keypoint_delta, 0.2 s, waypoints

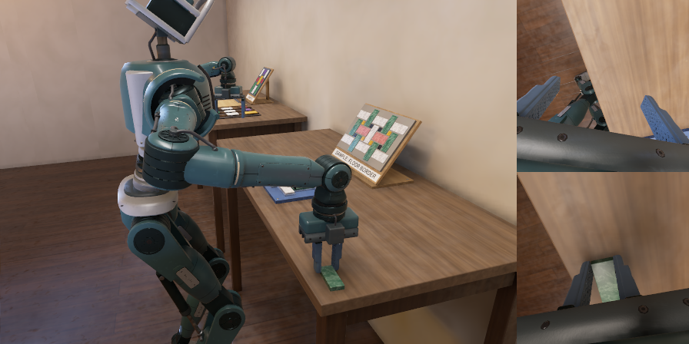R 132 467 654, 0 100 0, 98 0 20, 29. L -132 333 1561, 0 100 0, 97 0 -24, 110. Base. Camera 485, -1 36 93, 100 3 0

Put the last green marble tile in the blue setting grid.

R500488501527500507473500495 L500500500 B500500500
